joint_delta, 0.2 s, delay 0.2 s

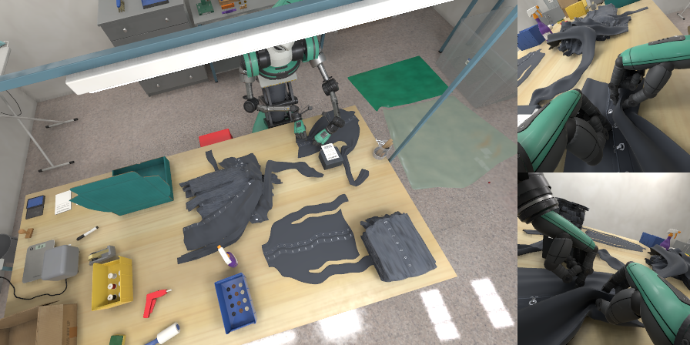R joints 35 10 -55 101 -29 -69 86, 560 56 20, 47 27 -84, 87 -31 39, 0, tips 16 41 122, 16 58 125, 6 45 63, -10 43 56, -22 42 51. L joints 57 20 -29 66 73 -83 -39, 590 104 15, -25 -17 -95, -47 88 -3, 0, tips 21 -44 80, 17 -48 124, 6 -43 75, -10 -40 66, -22 -39 60. Torso joints 179. Base. Camera 1425 -381 1450, -44 3 -90, 24 97 -8

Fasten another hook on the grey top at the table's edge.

R500512502514524508482500t504533481i507463479m500500501r500500500l500500500 L499498498495498502497500t500500501i498491502m500500501r500500501l500500500
